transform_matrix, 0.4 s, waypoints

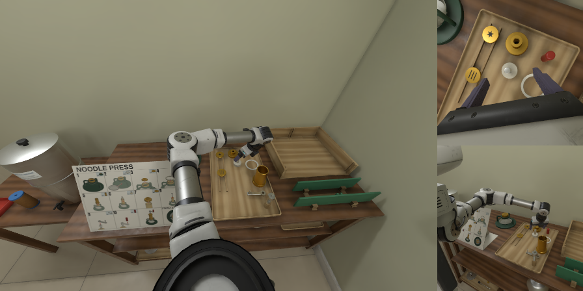R 804 -178 98, 33 27 -90, 61 -80 -2, 93. Base. Camera 252 -6 703, 73 -5 -69, -7 -100 0
matrix: 0.724 0.606 0.330 0.804 0.542 -0.795 0.271 -0.178 0.427 -0.017 -0.904 0.098; gripper: 0.093
base: 0.000 0.000 0.000

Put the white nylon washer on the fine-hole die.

matrix: 0.787 0.503 0.356 0.797 0.459 -0.864 0.207 -0.254 0.412 0.000 -0.911 0.072
